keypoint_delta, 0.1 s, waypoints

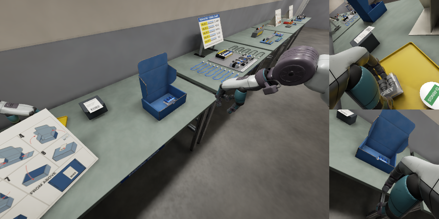R 267 374 401, 0 100 -1, -60 1 80, 16, tips 21 33 153, 23 83 155, 9 55 93. L -703 538 427, 0 100 1, -92 1 -40, 45, tips 21 -24 153, 30 -89 155, 6 -91 154. Base. Camera 584, 0 70 71, 100 0 0

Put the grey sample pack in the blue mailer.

R501500500497500504502500496t500500500i500500500m500500500 L500460500514500506486500494t501488498i499509498m500504499 B499500500
